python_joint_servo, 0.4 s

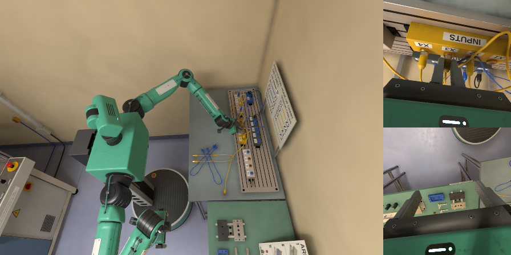R joints 97 91 -62 139 118 -112 54, 299 -387 372, 0 0 -100, 0 100 0, 110. L joints 87 44 -115 93 34 -44 83, 744 266 80, 70 -1 -71, 2 100 0, 14. Torso joints 712. Base. Camera 527 -484 1298, -10 55 -83, 99 0 -12
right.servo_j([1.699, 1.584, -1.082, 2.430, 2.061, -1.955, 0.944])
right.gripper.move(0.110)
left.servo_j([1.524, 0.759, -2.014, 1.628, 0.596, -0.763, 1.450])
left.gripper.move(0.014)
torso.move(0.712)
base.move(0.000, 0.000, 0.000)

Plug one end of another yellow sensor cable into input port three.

left.servo_j([1.525, 0.759, -2.016, 1.628, 0.603, -0.765, 1.446])
left.gripper.move(0.000)
